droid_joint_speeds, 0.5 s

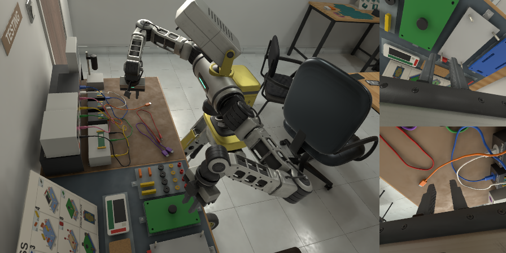R joints 99 42 -102 117 -88 100 -6, 368 -203 114, -6 -30 -95, 98 -18 0, 28. L joints 118 109 -97 128 -94 98 -147, 294 448 182, 25 7 -97, -26 97 0, 26. Torso joints 366. Base. Camera 523 797 902, -32 -65 -69, -94 30 15

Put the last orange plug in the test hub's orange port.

[-0.05, 0.33, -0.12, 0.20, 0.18, -0.06, 1.00, 0.75, 0.00, 0.00, 0.00, 0.00, 0.00, 0.00, 0.00, 0.76, -0.001, 0.000, 0.000, 0.000]
